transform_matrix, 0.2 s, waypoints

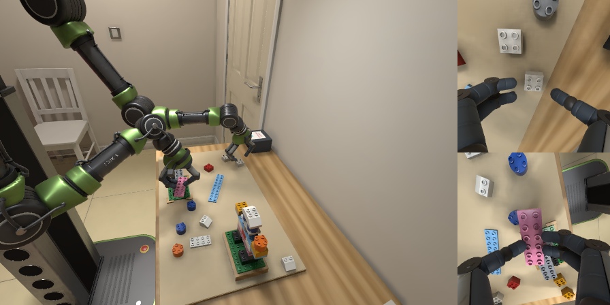R 388 -52 96, -1 -1 -100, -98 20 0, 21, tips 0 -19 129, 12 19 131, -12 19 131. L 663 142 50, 0 0 -100, 96 27 0, 48, tips 0 33 129, 12 -32 131, -12 -32 130. Base. Camera 409 -617 601, 21 81 -55, 97 -22 5
right matrix: -0.196 -0.981 -0.006 0.388 -0.981 0.196 -0.011 -0.052 0.012 0.004 -1.000 0.096; gripper: 0.021; thumb: 0.000 -0.019 0.129; index: 0.012 0.019 0.131; middle: -0.012 0.019 0.131
left matrix: -0.274 0.962 -0.002 0.663 0.962 0.274 -0.003 0.142 -0.003 -0.003 -1.000 0.050; gripper: 0.048; thumb: 0.000 0.033 0.129; index: 0.012 -0.032 0.131; middle: -0.012 -0.032 0.130
base: 0.000 0.000 0.000

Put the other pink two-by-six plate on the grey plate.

right matrix: 0.017 -1.000 0.008 0.383 -1.000 -0.017 -0.002 0.018 0.002 -0.008 -1.000 0.098; gripper: 0.006; thumb: 0.000 -0.016 0.127; index: 0.012 0.016 0.130; middle: -0.012 0.016 0.130
left matrix: -0.274 0.962 -0.002 0.662 0.962 0.274 -0.004 0.142 -0.003 -0.003 -1.000 0.050; index: 0.012 -0.032 0.130
